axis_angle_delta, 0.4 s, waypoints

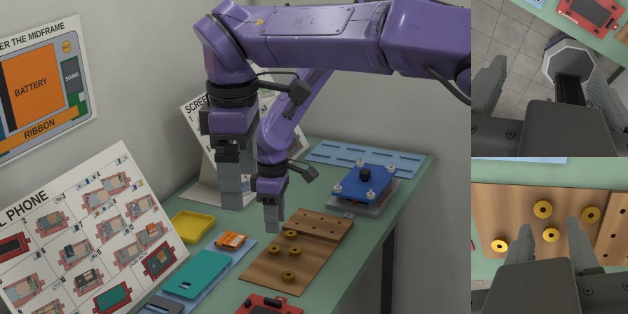R 547 -123 83, 0 0 -100, -9 -100 0, 39. L 518 278 394, 0 0 -100, 0 -100 0, 94. Base. Camera 328 1031 803, 22 -88 -43, -97 -21 -7

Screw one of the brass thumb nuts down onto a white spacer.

right position: 0.4 0.9 -6.2; rotation: 0.01 -0.11 0.99 1.3
left position: 0.0 -0.1 0.0
